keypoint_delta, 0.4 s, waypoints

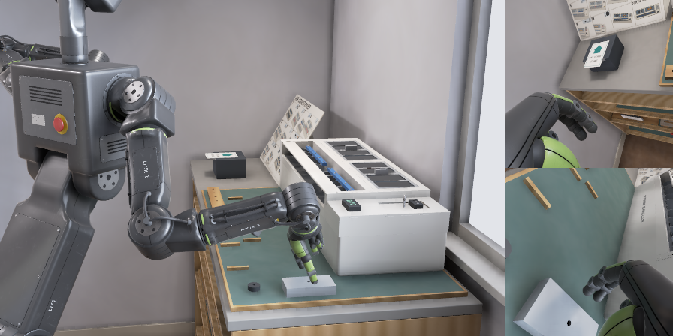R 128 577 1282, 31 95 4, -14 0 99, 67, tips 15 5 125, 24 87 126, 7 88 125, -9 40 66, -21 39 60. L -389 389 1975, 0 100 1, -60 1 -80, 47, tips 15 -16 125, 24 -78 126, 6 -78 126, -10 -40 66, -21 -39 59. Base. Camera 639, 0 26 97, 100 -1 0

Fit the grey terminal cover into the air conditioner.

R502501500499500505500500496t500501500i500499500m500500500r500500500l500500500 L500500500503500504498500497t500500500i500499500m500499500r500500500l500500500 B500500500
